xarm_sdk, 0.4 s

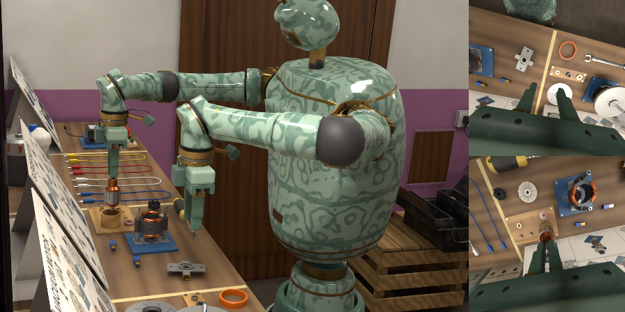R 560 -112 155, 0 0 -100, 1 100 0, 9. L 462 246 169, 0 0 -100, 0 100 0, 40. Base. Camera 829 1399 682, -35 -89 -30, -94 34 7
right.set_servo_cartesian([560.3, -111.6, 154.5, 179.8, 0.1, 179.4])
right.set_gripper_position(67)
left.set_servo_cartesian([462.3, 246.2, 169.1, 180.0, 0.1, 179.9])
left.set_gripper_position(310)
base.move(0.0, 0.0, 0.0)

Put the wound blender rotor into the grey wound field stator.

right.set_servo_cartesian([517.7, -50.2, 208.2, 179.8, 0.1, 179.7])
right.set_gripper_position(0)
left.set_servo_cartesian([462.3, 246.4, 169.0, 180.0, 0.2, 179.9])
base.move(0.1, -0.2, 0.0)
